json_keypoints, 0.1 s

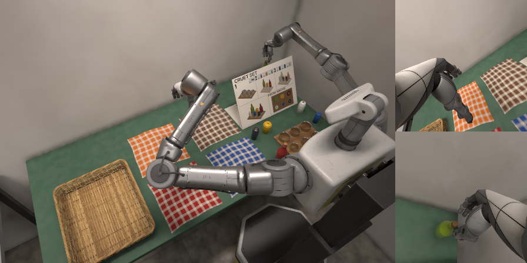R 857 -395 173, -4 1 -100, 93 -36 -4, 45, tips 14 20 134, 25 81 135, 6 81 135, -11 82 131. L 597 314 347, 0 0 -100, -100 0 0, 104, tips 9 10 133, 25 -112 135, 7 -113 135, -11 -113 131. Base. Camera -153 665 1165, 55 -30 -78, -49 -87 -1
{"right": {"points": [861.8, -395.3, 292.6, 827.3, -382.8, 173.8, 887.5, -406.3, 171.5], "thumb": [13.6, 20.3, 134.2], "index": [24.6, 81.3, 135.2], "middle": [6.3, 81.3, 135.2], "ring": [-11.2, 81.7, 131.4]}, "left": {"points": [597.0, 313.8, 467.4, 534.9, 313.8, 347.5, 658.6, 313.8, 347.2], "thumb": [8.8, 9.9, 133.1], "index": [24.9, -112.5, 134.8], "middle": [6.5, -112.6, 135.3], "ring": [-11.4, -113.2, 131.3]}, "base": [0.0, 0.0, 0.000]}

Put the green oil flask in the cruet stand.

{"right": {"points": [860.8, -395.1, 290.5, 828.6, -382.6, 171.6, 885.5, -404.8, 169.5], "thumb": [14.6, 24.4, 134.2], "index": [24.6, 78.3, 135.2], "middle": [6.3, 78.3, 135.2], "ring": [-11.2, 77.7, 131.4]}, "left": {"points": [596.9, 313.8, 467.4, 534.9, 313.7, 347.4, 658.6, 313.7, 347.3]}, "base": [0.0, 0.1, 0.000]}
